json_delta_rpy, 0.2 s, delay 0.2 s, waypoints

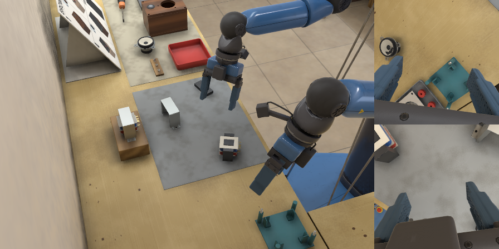R 473 -203 71, 32 21 -93, 53 -85 -1, 84. L 563 152 181, 42 -6 -91, -84 -41 -36, 94. Camera 943 532 908, -30 -61 -73, -88 47 -2

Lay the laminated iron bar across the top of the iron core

{"right": {"position": {"x": -24.5, "y": -88.8, "z": 0.0}, "rotation": {"roll": 0.0, "pitch": -0.6, "yaw": -17.3}}, "left": {"position": {"x": -0.4, "y": -0.2, "z": -0.5}, "rotation": {"roll": 0.2, "pitch": 0.7, "yaw": -0.6}}}
